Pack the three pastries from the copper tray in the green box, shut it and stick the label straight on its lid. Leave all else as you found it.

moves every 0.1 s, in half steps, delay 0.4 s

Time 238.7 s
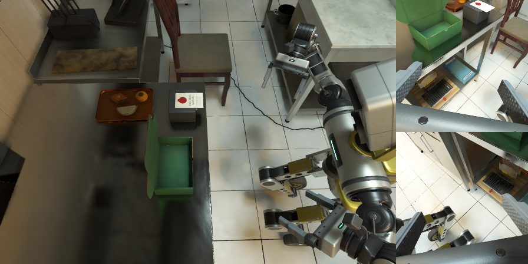C560 R577667386466566433416511553110e629682462 L565659284442550564579515560110e606690208

hold
R500496500 L500496500
R500488500e500488500 L500488500e500488500
R500478500e497480500 L500478500e498478501
R500466500e499468498 L500466500e500468500
R500456500e503454500 L500458500e502456499
R500448500e514436502 L500448500e506444495
R500450500e511440501 L500450500e505446496
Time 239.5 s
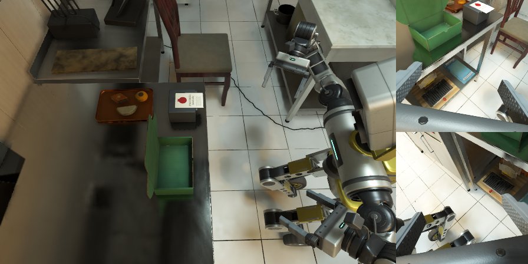C560 R577665386466566433416511553110e629680462 L565657284442550564579515560110e607689208

R500456500e503454500 L500454500e502454499
R500460500e497462500 L498460501e498460501
R500460500e497460500 L500458500e498460501
R500458500e497460500 L500458500e498460501
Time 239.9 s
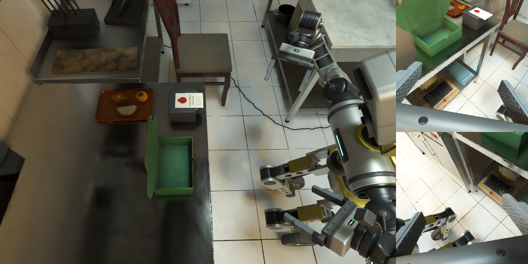C560 R577655386466566433416511553110e630670462 L565647284442550564579515560110e607680207

R499454498e500454500 L500454500e500454500
R499454498e500454500 L500454500e500454500
R500456500e497458500 L500456500e498458501
R500458500e497458500 L500458500e498458501
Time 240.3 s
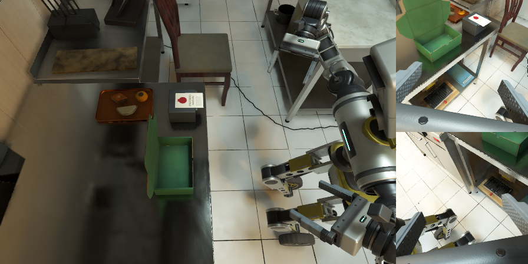C560 R577646386466566433416511553110e631660462 L565638284442550564579515560110e607670207

R500458500e500460500 L500458500e500458500
R500458500e500458500 L500458500e500458500
R500458500e500458500 L500458500e500458500
R500462500e497462500 L500462500e500462500
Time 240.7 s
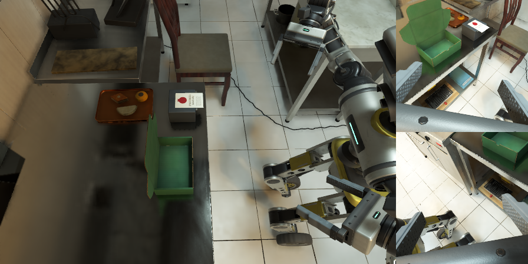C560 R577636386466566433416511553110e631650462 L565628284442550564579515560110e607660207

R500464500e500466500 L500464500e500464500
R500466500e497468500 L500466500e498468501
R500472500e489482499 L500472500e495476504
R500482500e486494498 L500484500e494488505
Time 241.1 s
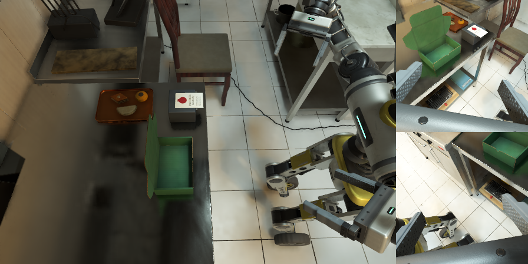C560 R577627386466566433416511553110e631641462 L565619284442550564579515560110e607651207

hold
L500498500
hold
hold
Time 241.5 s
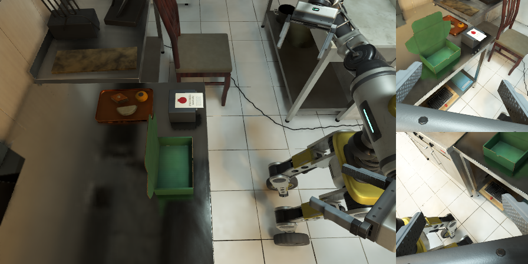C560 R577620386466566433416510553110e629635462 L565612284442550564579515560110e607644207

hold
B501500498
B504500490
B509500476
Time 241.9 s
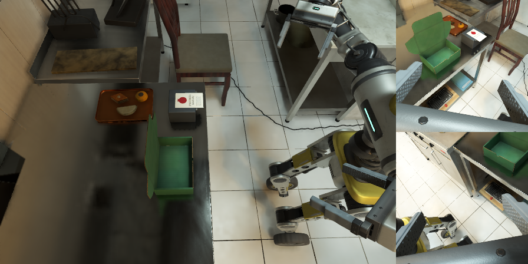C560 R577620386466566433416511553110e629635462 L565612284442550564579515560110e606644208

B516499460
L497500502 B521499447
R500502503 B525499438
R501500502 B527499431
B529498428
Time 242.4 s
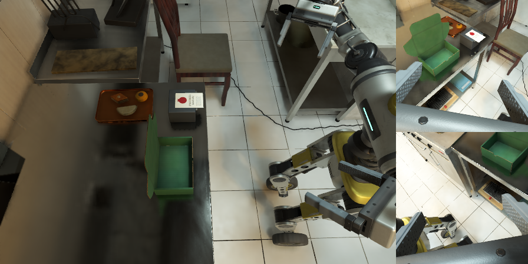C560 R577620388464566434417510555110e631635462 L562612286444550566581515557110e601643209

L500500503 B528498429
B526498433
B523498441
B520499451
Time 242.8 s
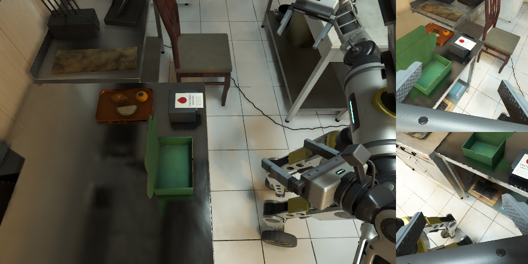C560 R578620401453566441429511569110e644635464 L545612304457550575590515542110e569643220

R500500500 B514500464
L500500497 B508500479
B503500495
R500500497 L502498496 B503500511
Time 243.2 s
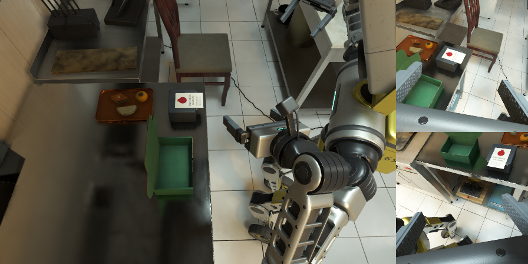C560 R582620415442566452444511582110e660635463 L530612327473550582596514523110e537643240

R499500498 L500500497 B508500526
R497500500 B513500539
B518501551
R497500500 L499500498 B521501561
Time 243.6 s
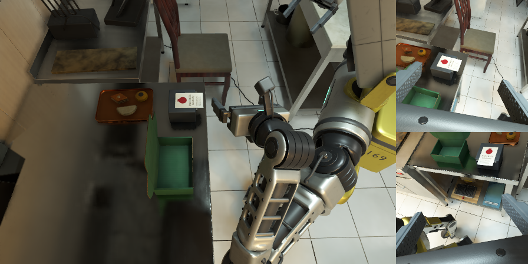C560 R584620420439566456450511586110e665635462 L525612335479550584598515516110e526643248

B524501568
B525502572
L500500500 B525502573
B525502572
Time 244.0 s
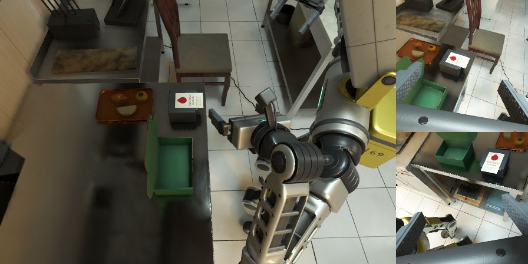C560 R571620417444566450441511580110e647635469 L522612327470550581595515527110e532643241

B523501567
B520501560
B517501550
B513501537
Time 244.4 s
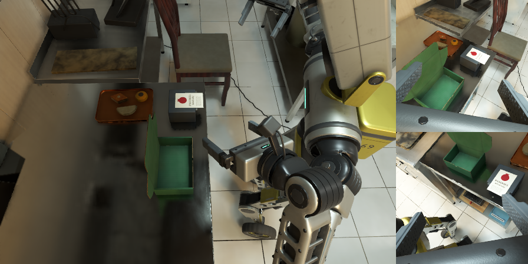C560 R546620410456566439425511566110e610634476 L517612311453550573588515546110e546644229

B508500523
L500500503 B503500510
R504500502
hold
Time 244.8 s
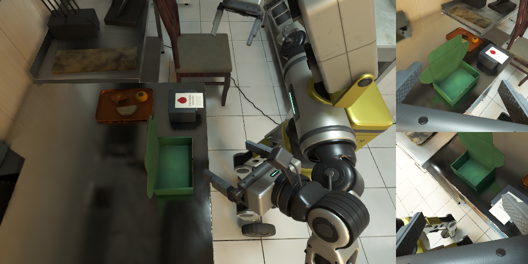C560 R526620399468566432415511551110e576634476 L516612296441550563578515561110e559644221

L500500500
R498500501
hold
hold
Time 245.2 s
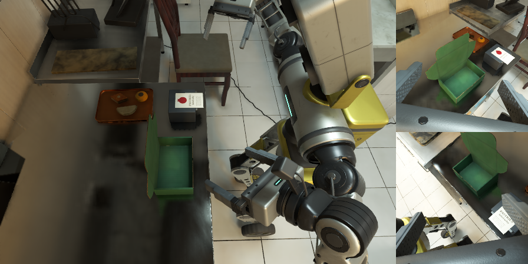C560 R522620396471566431412511547110e568634475 L516612293438550561575515565110e562644220

hold
R487512503500502500500 L492514499502502499500
R472526507501504502491 L483532498500506497500
R452546513501506502500 L469554496502512496500
R437562517501510502495 L461570495503514495500
R428570519501512502500 L457582494502516493500
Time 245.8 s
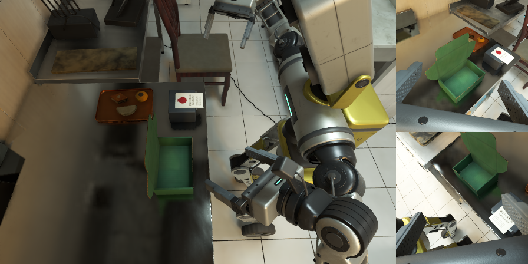C560 R522620396471566431413511547110e569635475 L516612293438550561575515565110e562643220

R428572522504512502493 L455584492502516493500
R428572522504512502500 L455584492502516493500
R425572521502512503494 L455582492503516495500
R425572521502512503500 L455582492502516496500
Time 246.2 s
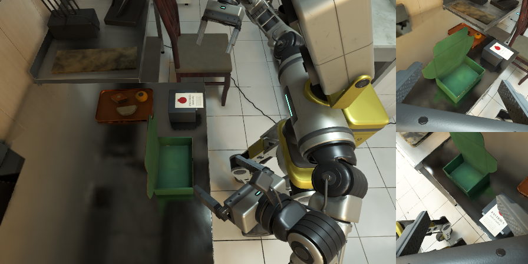C560 R512629398467566433415509551096e565644473 L510623292444550566580511559110e559657225

R427570520502512503494 L457582494501516494500
R427570520502512503500 L458580492502516493500e499528524
R425570521502512503494 L461574493502514493500e493524523
R425570521502512503500 L471556495502510496500
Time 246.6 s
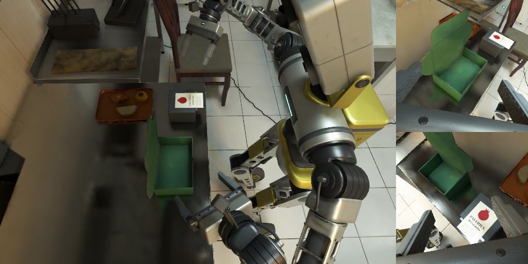C560 R496645403460567437419507558083e564653471 L500641291456551574587506548110e562672232

R428570522501512502497 L482534496500506497500
R428570522502512503500 L492516499
R427570520502512503500
R427568520502512503500
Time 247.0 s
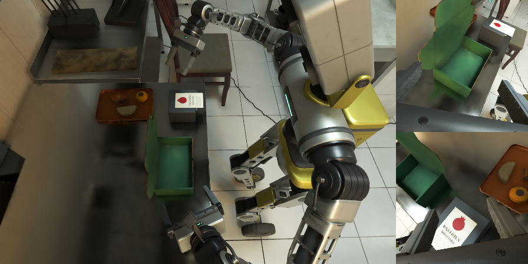C560 R480660407454567442424505565071e562659468 L491658289467551579593501538110e562679238

R427568520502512503500
R429566520502512503500
R434562519501510502500
R450546514501508502500
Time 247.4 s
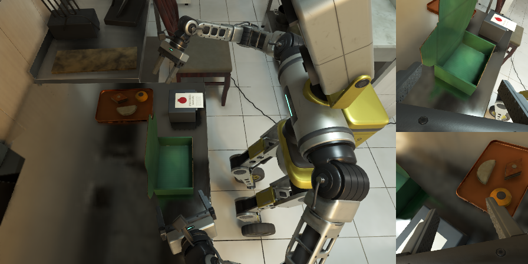C560 R464676412448567447430503571068e556666463 L489663289470552580594500535110e561680239

R469528509501506502500
R487510506
R494502502
hold
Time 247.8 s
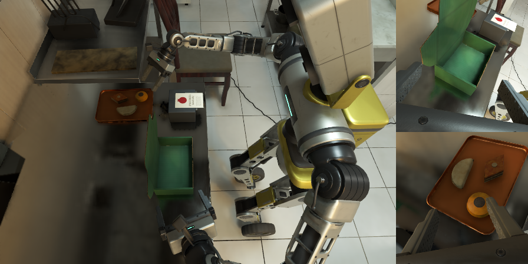C560 R449690416444567452436501576068e549671456 L489663289470552580594500535110e561680239

hold
R494510499
R488524497
R484536492
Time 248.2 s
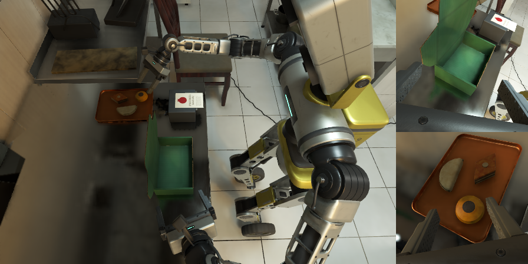C560 R445694418442567453437500578068e547672453 L489663289470552580594500535110e561680239

R483542491500500500497
R484542490
R487538490
R491528495500500500497
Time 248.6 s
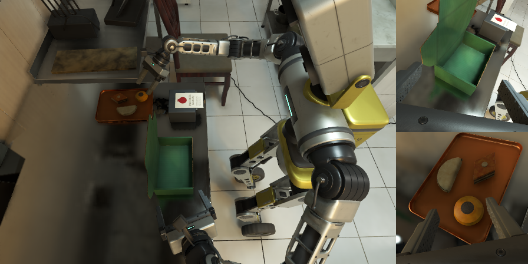C560 R444697417442567453437500578068e546673452 L489663289470552580594500535110e561680239

R495518497
R499508498500500500497
hold
R500500500500502500497
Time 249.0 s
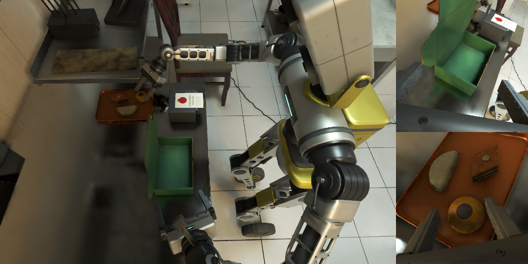C560 R440705415442567453437500578065e544676448 L489663289470552580594500535110e561680239

hold
R500500500500500500497
hold
hold
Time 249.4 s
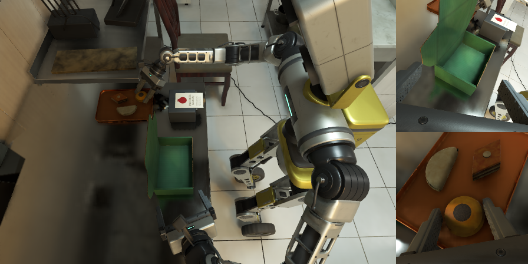C560 R440708415442567453437500578059e543676447 L489663289470552580594500535110e561680239

R500482500500500500497
R502460499e498494504
R510436487503506498500
R522426470502512493497
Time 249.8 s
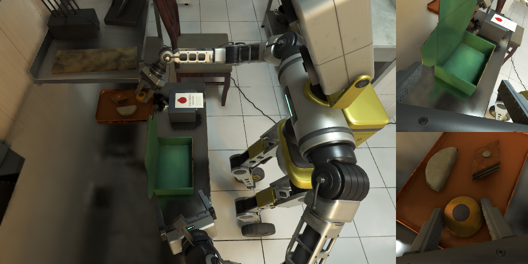C560 R440708415442567453438500578054e543677447 L489663289470552580594500535110e561680239

R540436448504516492500
R554458429503520490500
R563474419503520490500
R565480418503520490497e497520480
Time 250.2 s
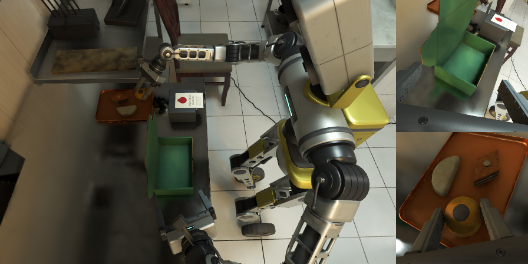C560 R441700414442568455439500579052e543675448 L489663289470552580594500535110e561680239

R567486417504522489500
R567488417503522488500
R564486416503522488500
R563488415504522489497
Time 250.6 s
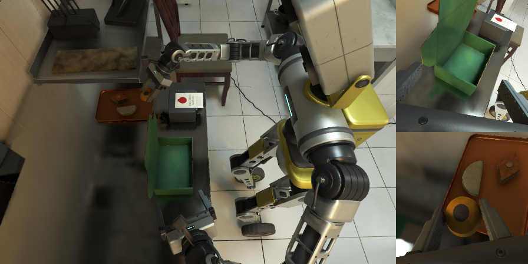C560 R451690400441572465450502587050e544674450 L489663289470552580594500535110e561680239

R560490412504522489500e450500440
R559494410504522489500e438478444
R552498408504522489500e432466437
R548502406503522488500e432462424
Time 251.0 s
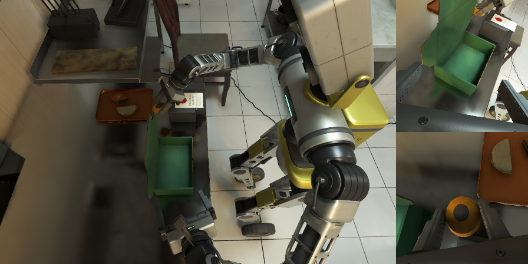C560 R466687382442578476465503594048e540679441 L489663289470552580594500535110e561680239

R541506406503522488500e437458417
R533510413503522490500e447456417
R523510433502516493500e463462437
R513508459501510494500e477472462
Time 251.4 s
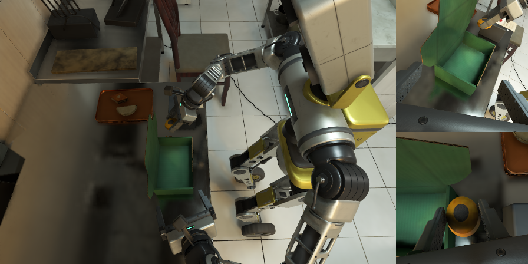C560 R478685362445583488482502598046e527676428 L489663289470552580594500535110e561680239

R506504482e489486483 L500500500
Re498496497
hold
hold
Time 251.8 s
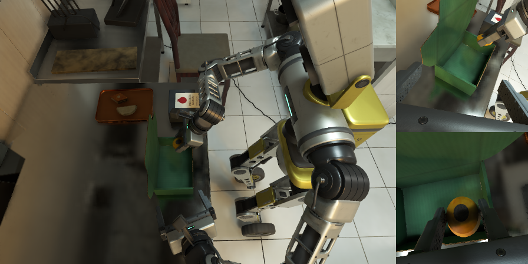C560 R485687344450586499497500600046e516667411 L489663289470552580594500535110e561680239

R499520498e499496506
R498542497e497492512
R496560498e495488517
R499568498e496488518
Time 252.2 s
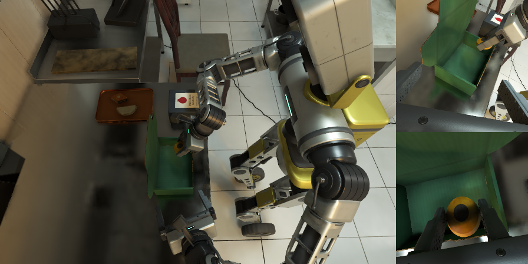C560 R486688342451587499499500600046e514665409 L489663289470552580594500535110e561680239

R500566500e497490512
R501554502e503502508
R501536502
R500522500500500500518
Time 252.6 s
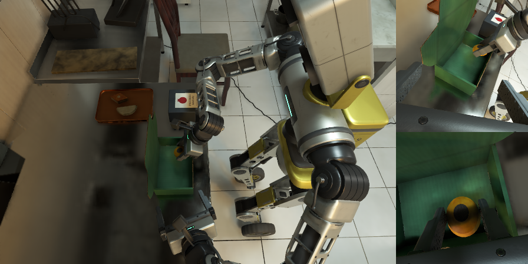C560 R485697341451587499499500600046e514664412 L489663289470552580594500535110e561680239

R500510500
hold
R502500499
hold
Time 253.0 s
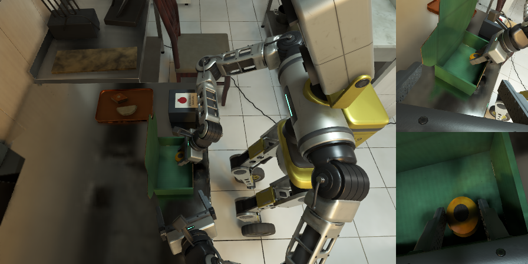C560 R485708341451587499499500600047e514664414 L489663289470552580594500535110e561680239

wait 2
R500482500
R500458500e483466501
R500428500e473442498
R497408505e472432504
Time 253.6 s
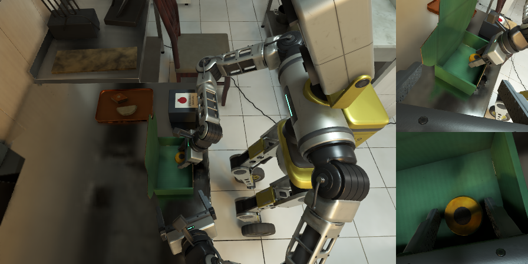C560 R485709341451587499499500600064e515665413 L489663289470552580594500535110e561680239

R490418533500494503500e487442538
R481442566499488508496
R471468589497486512500
R464484600498484514495
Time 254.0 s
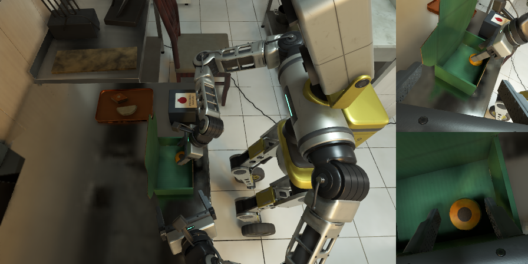C560 R485697341451587499499500600064e511658413 L489663289470552580594500535110e561680239

R458494602498484514500
R453498598498486514500
R444504593497490512500
R433508586497492512496
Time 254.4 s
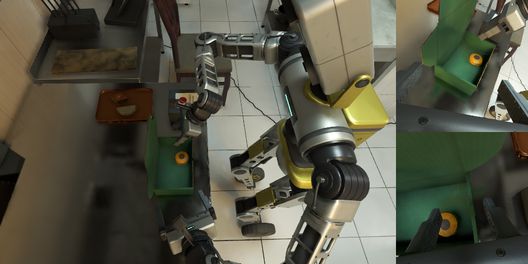C560 R481686356445584494490501599058e512649428 L489663289470552580594500535110e561680239

R420514576497494512500
R410518564499496511500e521496519
R403522549499500511500e501498502
R399522540499502511500
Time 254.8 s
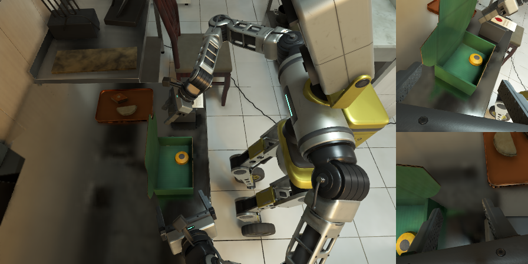C560 R470686377438578487480501598054e526646450 L489663289470552580594500535110e561680239

R401520535499502511500
R408518532497502510500
R430512525498502507500
R456508515498502504500
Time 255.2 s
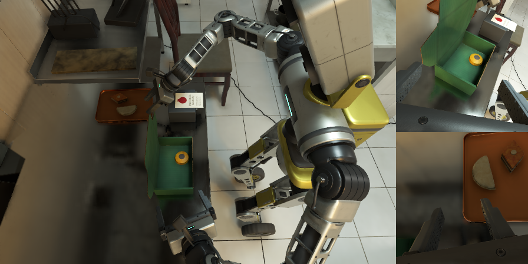C560 R450690390432572485478500598054e531646456 L489663289470552580594500535110e561680239

R481502505
hold
R499500498
hold
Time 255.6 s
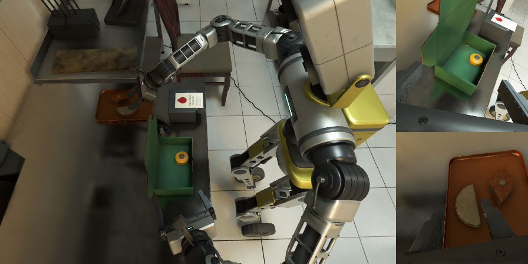C560 R433693397428568485479500598054e528648452 L489663289470552580594500535110e561680239

hold
hold
hold
R496512498501502502500
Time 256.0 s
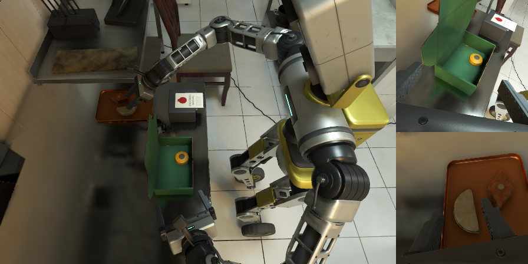C560 R431694398427567485480500598054e527648451 L489663289470552580594500535110e561680239

R490526497501504502500
R488538497
R483542498500502500497
R483542498500502500496
R485538497500502500497e488510482
R489528499500500500500
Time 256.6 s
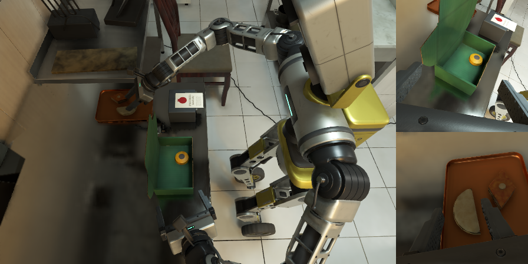C560 R430696397427567486481500598054e526650449 L489663289470552580594500535110e561680239

R493516501500500500497
hold
R500502500500500500497
hold
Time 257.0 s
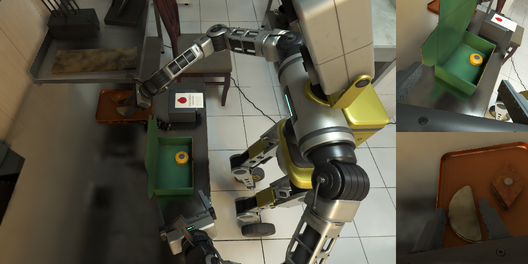C560 R427705397427567487482500598048e524653445 L489663289470552580594500535110e561680239

R500500500500500500497
hold
R500500500500500500497
hold
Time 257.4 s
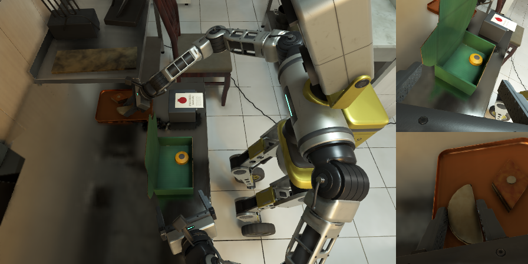C560 R426707397427567487482500598042e523654444 L489663289470552580594500535110e561680239

hold
R500482500500500500497
R504464499
R523444497500502497500
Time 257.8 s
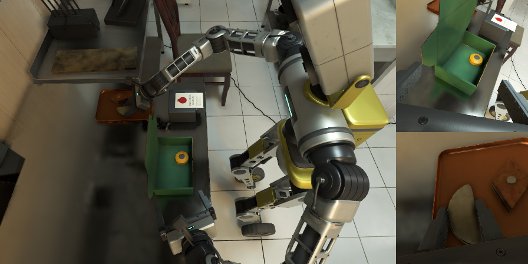C560 R426707397427567487482500598038e523654444 L489663289470552580594500535110e561680239

R551438493501504492497
R573444488503506490500
R589460480501506489500
R594468471501506489500e515482522
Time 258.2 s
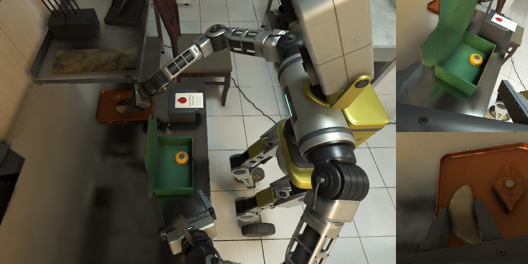C560 R426704397427567487482500598035e524653445 L489663289470552580594500535110e561680239

R595470463501506489500e506482511
R594474454500506487500
R589476448502504486500
R583480437502504486500
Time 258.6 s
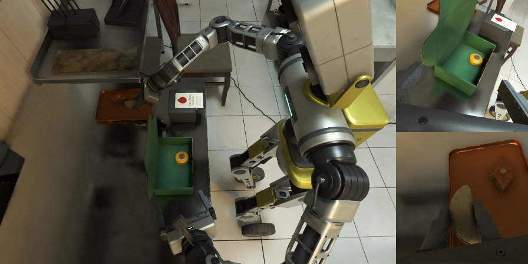C560 R441692394431572490486500599034e528648452 L489663289470552580594500535110e561680239

R577482429501504489500
R570486421501502489500
R560488414502500486500e448496429
R549492407502498486500
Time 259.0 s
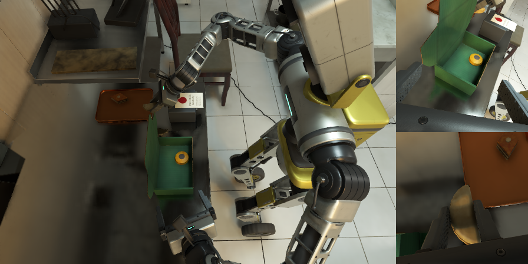C560 R461686384437577493490500599034e527645452 L489663289470552580594500535110e561680239

R541496404501498489500
R533500400501498489500
R523504397500498487500
R514508395500496487500
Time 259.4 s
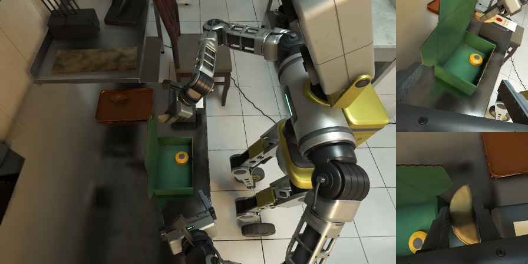C560 R476683368444583495491500600034e518646441 L489663289470552580594500535110e561680239

R508510397500494487500
R503514401501494489500
R499518409503496490500
R497516431499496493500
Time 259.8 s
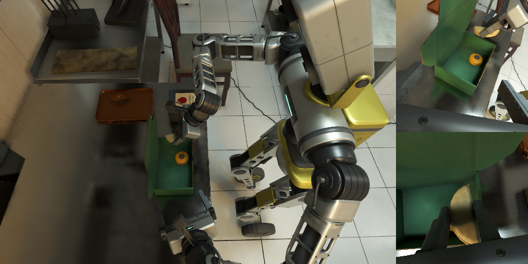C560 R483683346452588495490500599034e509646420 L489663289470552580594500535110e561680239

R495510458499496496500
R496506482
hold
hold
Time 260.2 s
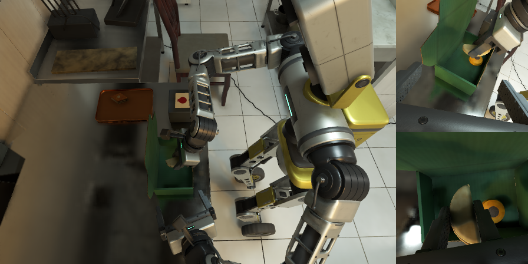C560 R483686325460592495487499599034e507647399 L489663289470552580594500535110e561680239

hold
hold
R501518502
R501540502500502500500
